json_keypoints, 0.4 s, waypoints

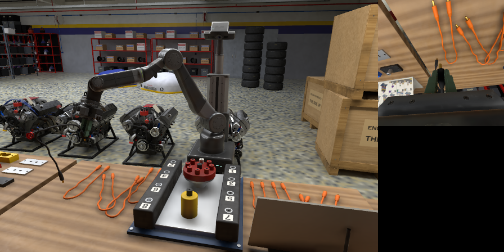R 508 -524 213, 44 -9 -89, 15 99 -3, 14. Base. Camera 1448 170 577, -93 -21 -29, -22 98 1
{"arm": {"points": [455.0, -513.1, 320.6, 505.3, -541.2, 214.0, 510.3, -507.4, 212.9]}, "base": [0.0, 0.0, 0.000]}

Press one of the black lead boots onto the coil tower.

{"arm": {"points": [459.8, -481.1, 342.6, 541.4, -502.3, 256.6, 544.0, -482.5, 256.5]}}
